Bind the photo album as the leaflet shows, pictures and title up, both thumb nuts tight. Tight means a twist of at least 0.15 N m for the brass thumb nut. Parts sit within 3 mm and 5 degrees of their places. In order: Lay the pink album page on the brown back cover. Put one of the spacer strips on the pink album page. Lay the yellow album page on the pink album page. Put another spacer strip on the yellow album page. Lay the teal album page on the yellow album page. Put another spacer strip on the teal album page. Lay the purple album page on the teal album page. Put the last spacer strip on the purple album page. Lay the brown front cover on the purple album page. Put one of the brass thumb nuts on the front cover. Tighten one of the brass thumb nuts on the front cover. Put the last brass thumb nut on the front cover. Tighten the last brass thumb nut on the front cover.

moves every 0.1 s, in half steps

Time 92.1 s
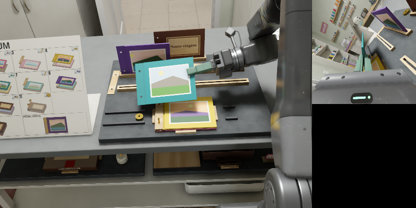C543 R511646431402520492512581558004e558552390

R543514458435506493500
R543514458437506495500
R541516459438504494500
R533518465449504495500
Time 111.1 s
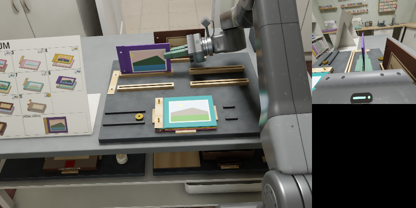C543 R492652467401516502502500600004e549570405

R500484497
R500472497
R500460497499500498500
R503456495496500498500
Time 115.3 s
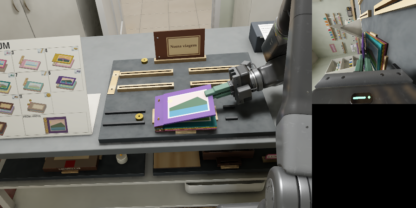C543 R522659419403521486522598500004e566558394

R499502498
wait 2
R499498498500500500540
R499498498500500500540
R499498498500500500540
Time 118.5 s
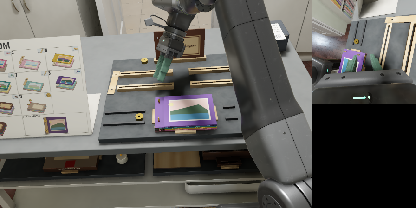C543 R485655438463579452468538587040e524556389

R436504532538444500500
R437506533538442500500
R435508535538442500500
R435508535536442499500
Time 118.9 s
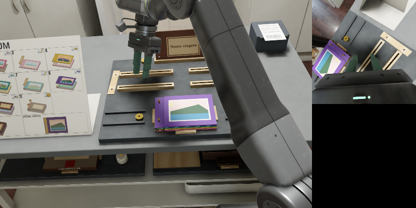C543 R471656446482592464432515572040e511561388

R435508535536440499500
R434510536536440499500
R434510536534440498500
R434514536533442499500
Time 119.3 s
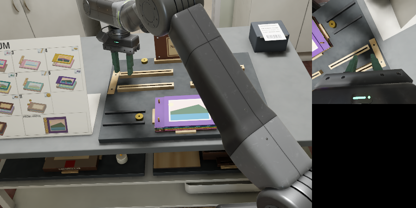C543 R456659455496599483407502537040e499568386

R438516535532446498500
R452520526526456497500
R465522518517468499500
R485520510510484500500
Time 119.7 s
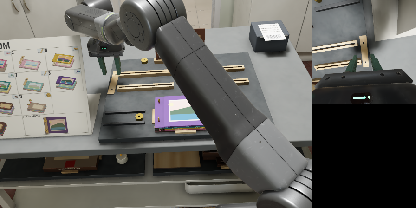C543 R446664460501600499400501508040e491574385

R497514503
R502506499501500502500
hold
R503502497
hold
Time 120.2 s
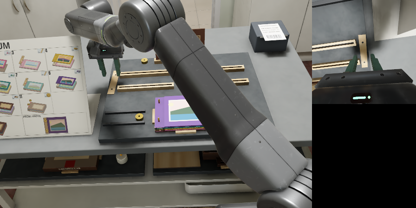C543 R446665461500600500400500507040e490575385

hold
R503506497
R505514496
R506526498498502501500
R507538497
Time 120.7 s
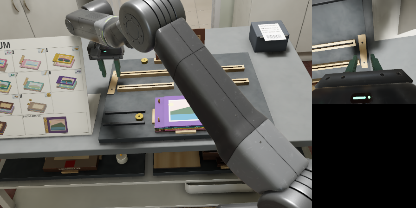C543 R446666461499600501400499507040e490576386

R506544495
R505546493
R501532492497500497500
R502496496
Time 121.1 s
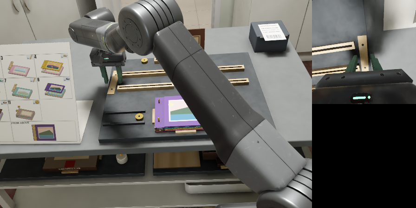C543 R446673461499600500400500508040e489578386

hold
hold
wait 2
R502498499500500500460
hold
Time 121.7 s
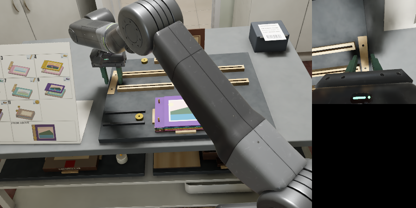C543 R446673460500600500400500508040e489578387

hold
hold
hold
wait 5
R504498499
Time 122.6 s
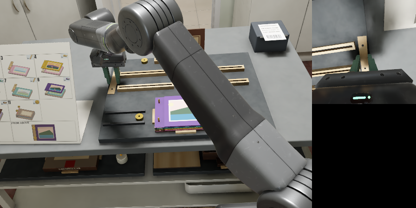C543 R446673460500600500400500508023e489578387

hold
R504496499
hold
hold
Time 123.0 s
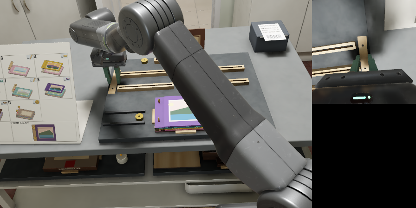C543 R447673461500600500400500508023e489578387

hold
R503492497
R503486497
R502472499
R503462497
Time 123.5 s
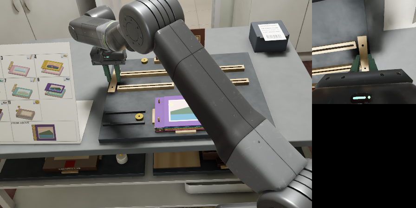C543 R447670461500600500400500508023e490577386

R511458491
R520458481
R538466458498498501500
R556476439
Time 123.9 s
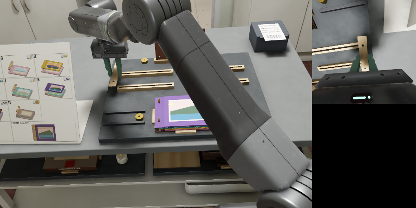C543 R451663456499600499400500507023e494568382

R571484422500498500500
R579488413502496499500
R581488409
R581488409499496498500
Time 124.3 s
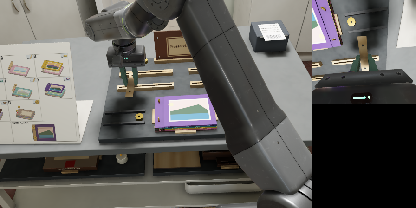C543 R467660438499600500400499505023e504550370

R580490412
R579492413500498500500
R568496425500498500500
R555502440499498498500
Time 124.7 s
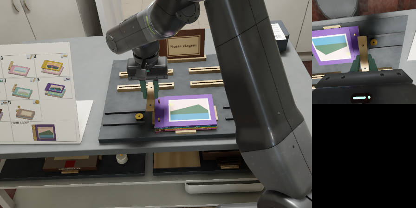C543 R482659420499600500400499503023e514538358

R534512462499498498500
R516518482
R505516493
R503510497
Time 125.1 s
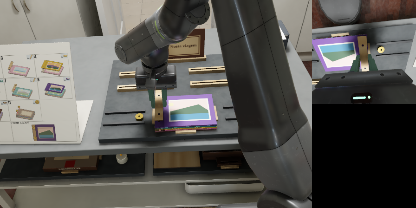C543 R487662415500600500400500502023e515537357

R502504499
hold
hold
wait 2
R502500499
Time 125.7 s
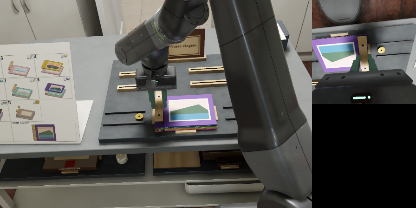C543 R487663415500600500400500502023e515537357

R500502497
R499506496
R499508496
R500512497
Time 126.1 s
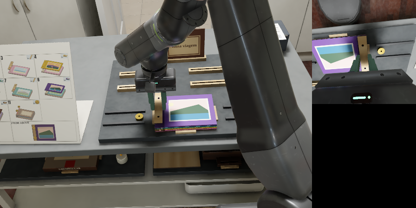C543 R486664415500600500400500502023e514538358

R500514497
R503512497
R503508497
hold
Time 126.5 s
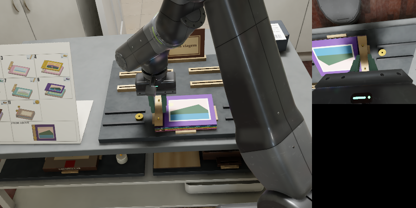C543 R486667414500600500400500502023e513539359

R502500499
hold
hold
R502498499500500500511
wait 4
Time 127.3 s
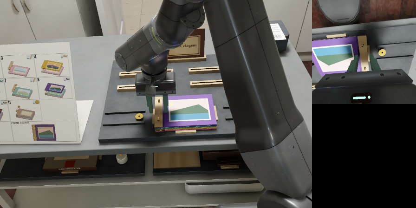C543 R486667415500600500400500502034e513539359

hold
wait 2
R503490497
R506482501498502501500
R518472509495510504500
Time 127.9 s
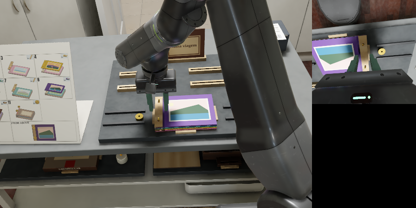C543 R487665415499600499400499504034e514538358

R533468522489522506496
R553472540480538511500
R568482553474550516500
R575488563471556518500
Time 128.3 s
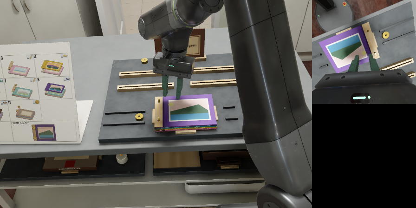C543 R499659424487598486406493535030e522538365

R574490566468556521500
R570488570468556524500
R566488572469556528500
R561486575468554531500
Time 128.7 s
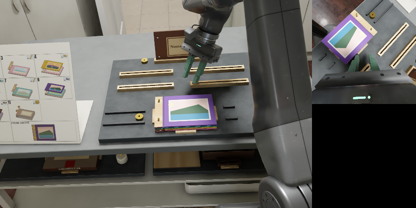C543 R514657440460588474431490572030e535545380

R557484577468552534500
R553484581469550538500
R549482586470548542500
R546480591474546547500
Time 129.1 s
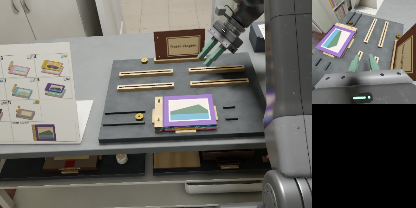C543 R525654458428565477465494593030e552558395

R541480595476544550500
R534480599482540554500
R527480597484536554500
R514488581489530547500
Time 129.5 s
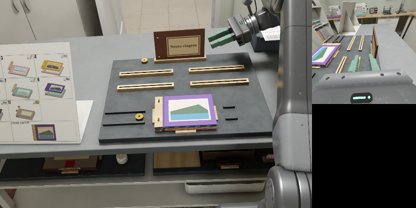C543 R533650479405530494494499600030e567575407

R504496562495522535500
R494502533498512520500
R492506512499506508500
R491504502
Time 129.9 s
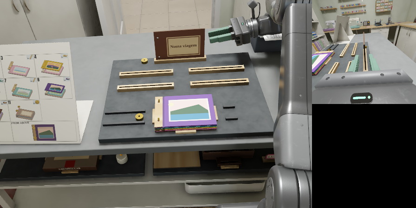C543 R533650486402518501501500600030e571584411

R494502499501500502500
hold
hold
hold
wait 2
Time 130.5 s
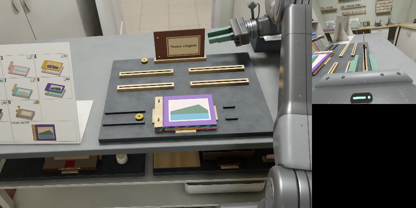C543 R532651486401517501501500600030e571585411

R495498497
hold
hold
hold
R496500498499500498500
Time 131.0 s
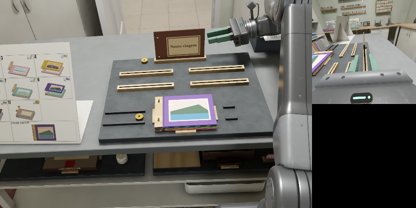C543 R532651486401517501501500600030e571584411

R492500499
R484502500497500500500
R477504500497502500500
R472504500497502500500
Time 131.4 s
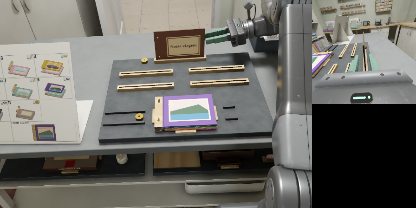C543 R529651486402517501502502600030e569584411

R470502498
R477502498
R487502497
R496500498
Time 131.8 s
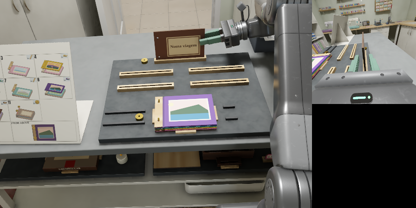C543 R524652486402517501502503600030e567584412

hold
R499498498500500500470
hold
hold
hold
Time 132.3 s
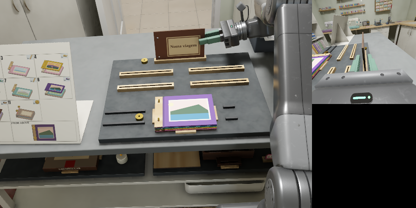C543 R524652486402517501502503600013e567584412

hold
hold
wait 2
R499492498
R499482498
